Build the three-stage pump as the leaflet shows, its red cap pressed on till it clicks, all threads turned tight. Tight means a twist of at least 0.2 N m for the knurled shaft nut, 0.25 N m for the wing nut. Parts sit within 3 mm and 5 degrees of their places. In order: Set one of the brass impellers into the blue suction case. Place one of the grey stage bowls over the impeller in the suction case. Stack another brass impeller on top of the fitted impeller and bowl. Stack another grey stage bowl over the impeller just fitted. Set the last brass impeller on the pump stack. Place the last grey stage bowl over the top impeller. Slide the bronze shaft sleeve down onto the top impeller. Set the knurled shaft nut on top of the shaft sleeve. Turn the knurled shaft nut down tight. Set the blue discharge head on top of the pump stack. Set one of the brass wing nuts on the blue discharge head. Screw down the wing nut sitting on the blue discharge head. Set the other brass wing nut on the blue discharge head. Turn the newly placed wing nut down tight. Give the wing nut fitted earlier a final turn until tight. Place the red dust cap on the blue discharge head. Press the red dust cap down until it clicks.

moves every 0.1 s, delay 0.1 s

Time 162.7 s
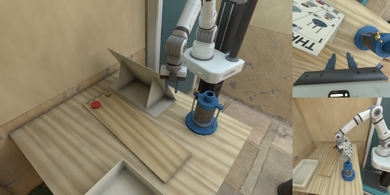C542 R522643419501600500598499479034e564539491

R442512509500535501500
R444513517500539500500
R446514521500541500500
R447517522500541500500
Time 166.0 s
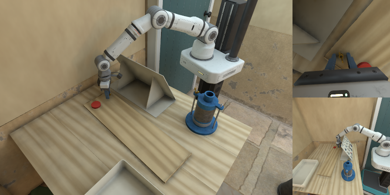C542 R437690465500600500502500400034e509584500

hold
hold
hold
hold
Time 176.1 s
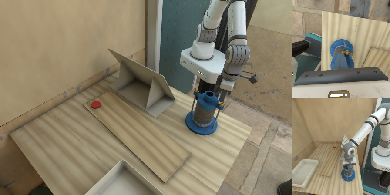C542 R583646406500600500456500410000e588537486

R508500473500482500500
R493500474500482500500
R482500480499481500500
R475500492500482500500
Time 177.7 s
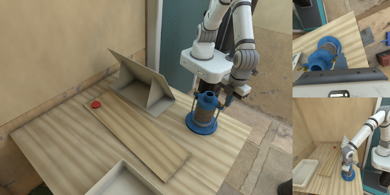C542 R585647399500600500554500416000e589541481

R473500496499482500500
R476501511499482500500
R483500521500482500500
R494500526500482501500
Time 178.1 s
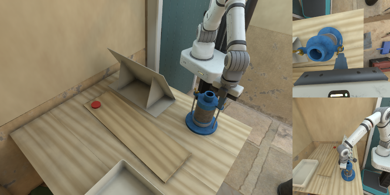C542 R577647398500600500573500432000e586543479

R507500525500482501500
R520500519500481501500
R527499509501481500500
R526499493500482500500
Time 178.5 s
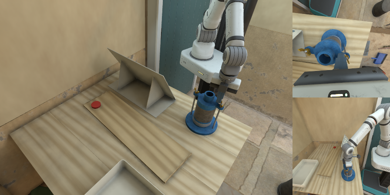C542 R580647407499600500588500452000e587538485

R521500482500482500500
R509500475500482500500
R496500473500482500500
R482500479500482499500
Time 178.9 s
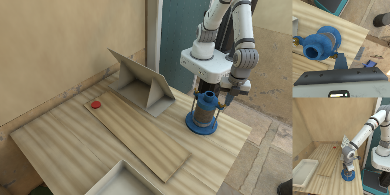C542 R586647400499600500597501476000e590540482

R475501488500482500500
R474500504500482500500
R477500514499482500500
R487500519499484500500
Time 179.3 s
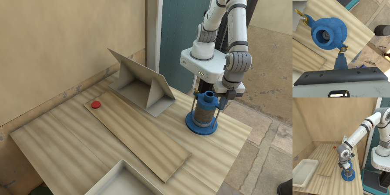C542 R577647397500600500600500501000e586543478

R496499519500488501500
R501494512500493501500
R502489504500497500534
R506488498
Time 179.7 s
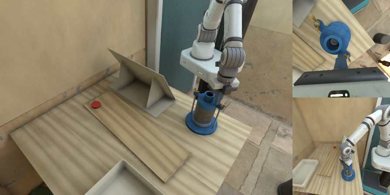C542 R575646403500600499599500515000e585540483

R511492497
R514496496
R513498497
R507499498
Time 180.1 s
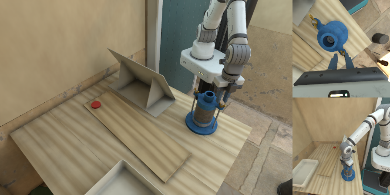C542 R579643402500600500599500516027e587539484

hold
hold
hold
R501506500500498500500
R501511500500497500500
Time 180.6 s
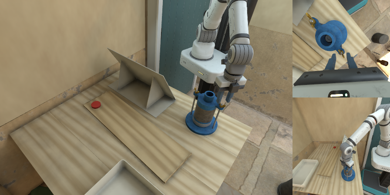C542 R581643401500600500599500516034e587539484

R500516500501497500500
R500515499
R500510500
hold
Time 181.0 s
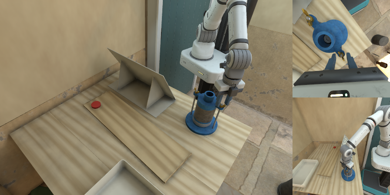C542 R581648401500600500598500519034e587541481

hold
R500500500499500500466
hold
hold
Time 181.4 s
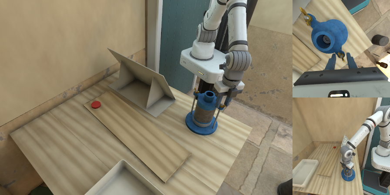C542 R581649401500600500598500519034e587541481

hold
hold
hold
R500499500500502500500
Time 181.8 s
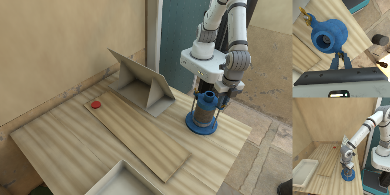C542 R581649401500600500598500519015e587541481

R500499500501511500500
R500499500501523500500
R500499500500539500500
R500500500500551500500
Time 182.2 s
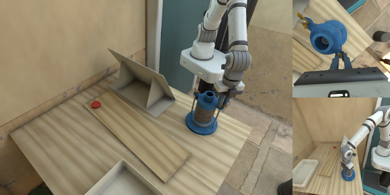C542 R581649401500600500600500504015e587541481

R500499500500557499500
R500499500500559499500
R500499500500559499500
R500499500500559499500
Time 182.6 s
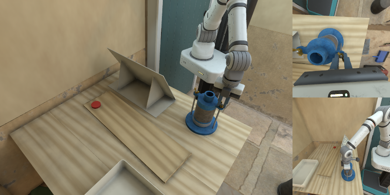C542 R581649401500600500577501436015e587541481

R500499500500560499500
R500499500500557499500
R500499500500544500500
R500499500500530500500
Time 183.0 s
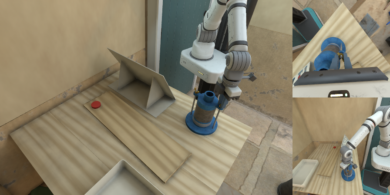C542 R581649401500600501508501400015e587541481

R500499500500522500500
R500499500499520500500
R500499500499514500500
hold
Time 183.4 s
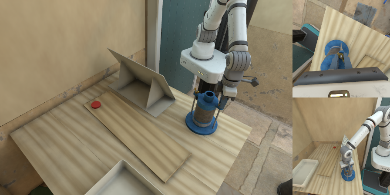C542 R581649401500600501475501403015e587541481

hold
R500499500500502500517
hold
hold
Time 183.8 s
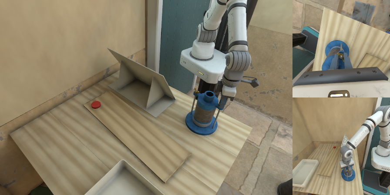C542 R581649401500600500470500405015e587541481

R500500500
hold
hold
R500498500
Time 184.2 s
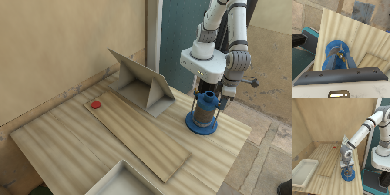C542 R581649401500600500469500405032e587541481

R499488501500496500500
R498477503500490500500
R494469508500477500500
R490469513499464500500
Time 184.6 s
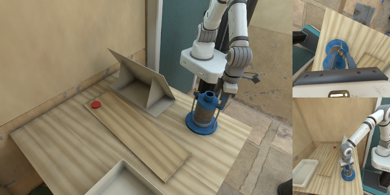C542 R580643402500600500477500403032e587540483

R485476517500455500500
R480484520500452501500
R475494524500452501500
R472500528500452500500
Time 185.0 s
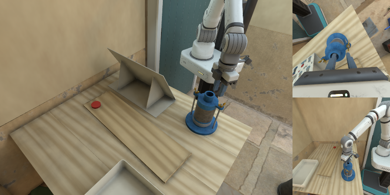C542 R574635409500600500537500407032e586535491

R471507532500452500500
R472512532500452501500
R475515528500452501500
R478516522500454501500
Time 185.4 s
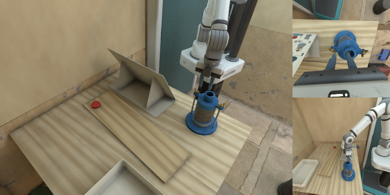C542 R562638421500600500586500449032e582531498

R485512513500462501500
R492508507500472501500
R498503502500484501500
hold
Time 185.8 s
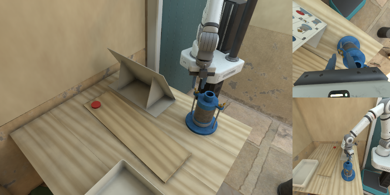C542 R557642426500600500600500495032e580530500

hold
R500500500
hold
R500503500
R500510500
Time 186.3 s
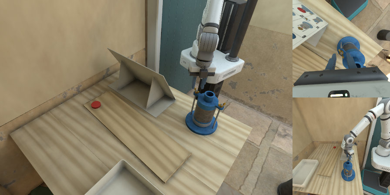C542 R557642426499600500600501497032e580530500

R500515500
R500516500
R500512500
hold
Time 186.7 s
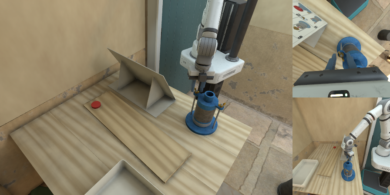C542 R557648426500600500600500497032e579532498

hold
hold
R500500500500500500468
hold
hold
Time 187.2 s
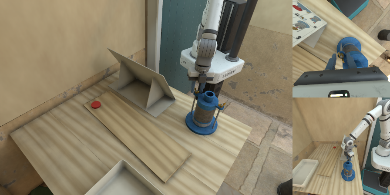C542 R557649426500600500600500497032e579532497

hold
hold
hold
R500500500500509500500
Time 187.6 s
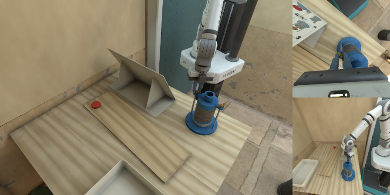C542 R557649426500600500600500497015e579532497

R500500500500524499500
R500500500500540499500
R500500500500551499500
R500500500501557500500
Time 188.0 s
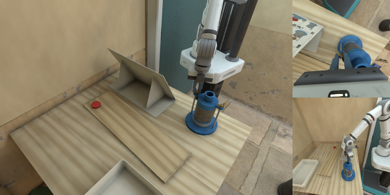C542 R557649426500600500595500469015e579532497

R500500500501559499500
R500500501500560499500
R499500501500560499500
R499500501500554500500
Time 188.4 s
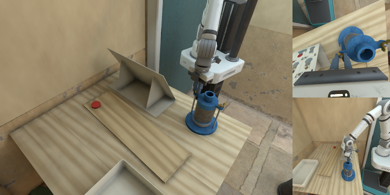C542 R557649426500600500546500411015e579532496

R499500501500543500500
R500500501500533500500
R500500501500526500500
R500500501500519500500
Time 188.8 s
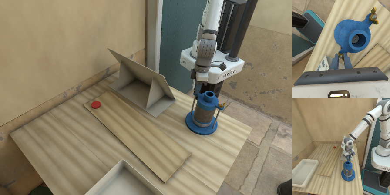C542 R557649426500600500487500401015e579532497

R500500501500511499500
hold
hold
R500500501500502500516
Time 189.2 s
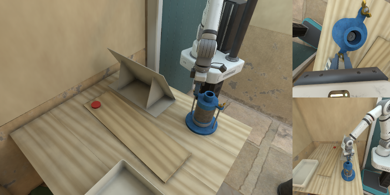C542 R557649426500600500472500404016e579532497

hold
hold
hold
hold
R500499500500501500500
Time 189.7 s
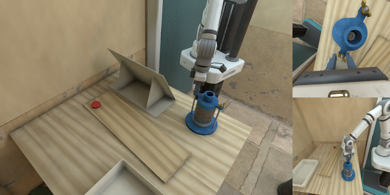C542 R557649426500600500471500404032e579532497

R499497500
R494488499500499500500
R486478499500495501500
R473473495501488502500
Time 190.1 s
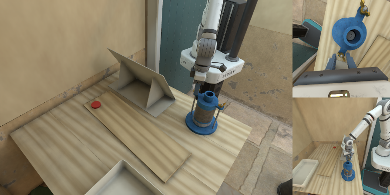C542 R556647426500600500471500404031e579532497

R461476491502480503500
R450487485503472505500
R444497482503467506500
R442505482505464506500
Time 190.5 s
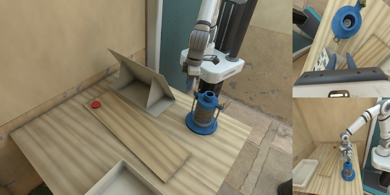C542 R542638423496600501495501400031e575533497

R441509484506462506500
R441512489507460506500
R440513495507459506500
R440513503509458506500
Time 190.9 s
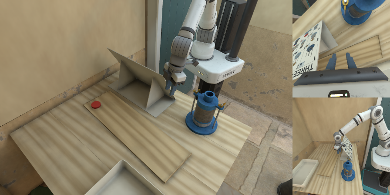C542 R519642416487599505545510411031e565541488

R441514509510457506540
R442516514511456506500
R443518517513456506500
R444520518514457505500
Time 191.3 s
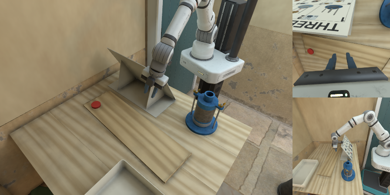C542 R496647419477597507585524453034e555547484

R445522517515459505500
R445523516515461504500
R445524515516462504500
R445524515516463503500
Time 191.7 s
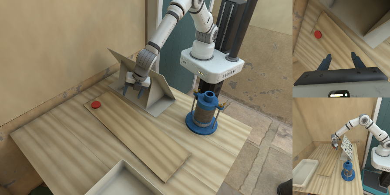C542 R473656426467594510594532511070e545555483

R446524516516465503500
R446523517516468503500
R447523518516470503500
R447524519515472502500
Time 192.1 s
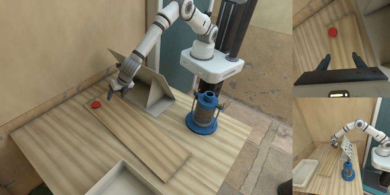C542 R452665432458590513575526560071e533565482

R448525520515474502500
R450527520514476502500
R453528519514477502500
R462525516512481501500
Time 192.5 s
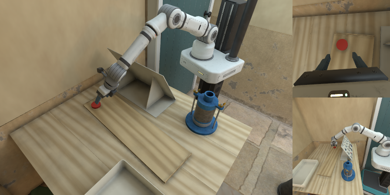C542 R431675440452586515548512587071e522579483

R474520513509486501500
R487511507505492501500
hold
hold
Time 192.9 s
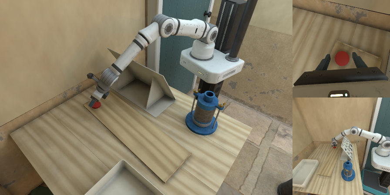C542 R419684446448584516529500596071e516589485

hold
hold
R500505500
R500511500
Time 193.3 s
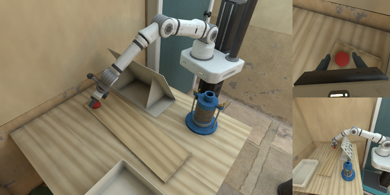C542 R419684446448584516528500596071e516589485

R500515501
R500513501
R501508501
hold
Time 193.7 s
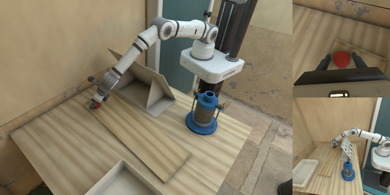C542 R419689446448584516528500596071e515592485

R500500500
R500499500500500500460
R500499500500500500460
R500500500500500500460
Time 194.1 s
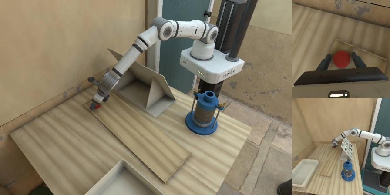C542 R419689446448584516528500596065e515592484

R500500500500500500460
R500500500500500500490
R500500500500500500490
R500500500500500500490
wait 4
R509490496
R519480490
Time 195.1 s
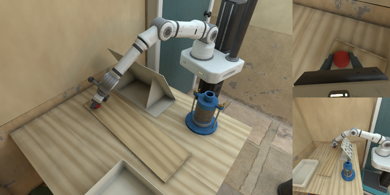C542 R419689446448584516528500596054e515592484

R531469483
R540468481
R546470478
R549473478
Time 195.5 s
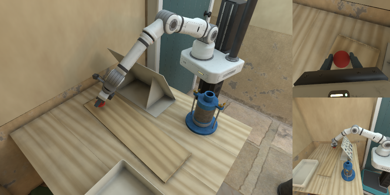C542 R430680440447584515528500596054e522581482

R550474476
R549475476
R549475475
R548475475
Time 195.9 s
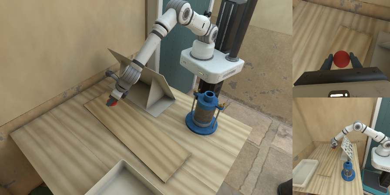C542 R449669431447584515528500596054e534569479

R548475474
R548475474
R548475474
R549475476500499499500
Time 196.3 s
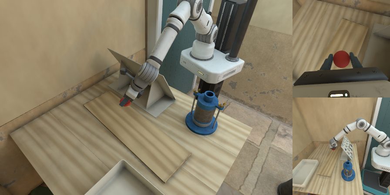C542 R468659420447583516528500596054e546561476

R550475478
R552477480500498499500
R554479486500496500500
R555482493500494500500
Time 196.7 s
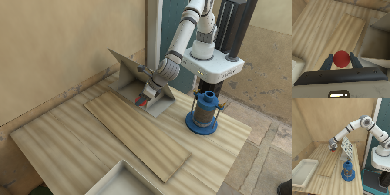C542 R488649411447584515527500596054e557554475

R557485501500492500500
R557488507500489499500
R557490511500487499500
R557490513500485500500
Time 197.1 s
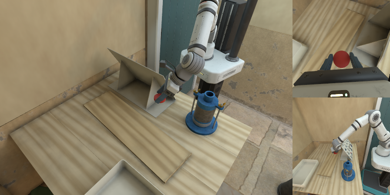C542 R511643410446584509516500599054e570545480

R557490513500484500500
R558490513500484500500
R557490513500484499500
R558491512500483499500
